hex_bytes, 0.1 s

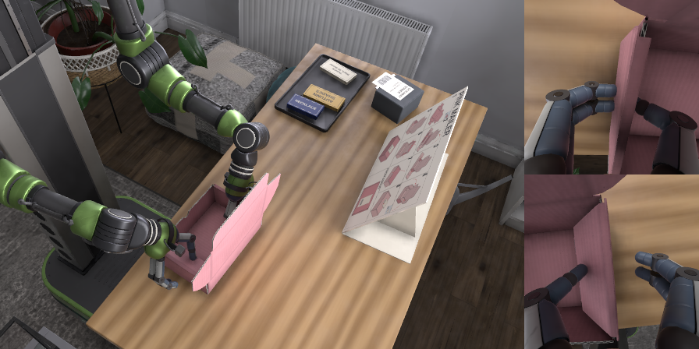R -162 1049 488, 34 91 -22, -56 0 -83, 65, tips 0 -42 140, 12 39 141, -12 40 142. L -17 1083 684, 9 99 -6, -55 0 -84, 4, tips 0 20 130, 12 -2 128, -12 -2 127. Base. Camera 1900, 3 80 60, 100 -3 0

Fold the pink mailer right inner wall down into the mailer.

8008008008008008007CC800800800800800800800800800800800800800800800FFF800800800800800800800800800800800800
